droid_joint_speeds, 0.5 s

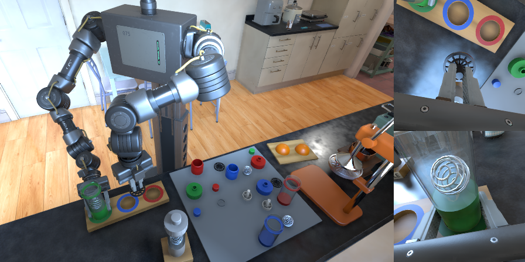R joints 54 12 -108 67 22 -15 -110, 629 56 40, 66 67 -35, 71 -70 0, 56. L joints 101 22 -115 86 -70 12 33, 577 206 207, -1 0 -100, -86 51 1, 12. Torso joints 933. Base. Camera 945 514 835, -73 -22 -65, -34 94 5

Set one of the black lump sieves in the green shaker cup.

[0.00, 0.00, 0.00, -0.01, 0.00, 0.01, 0.00, 0.58, 0.03, -0.60, -0.04, -0.64, -0.03, 0.30, 0.35, 0.93, 0.000, 0.000, 0.000, 0.000]
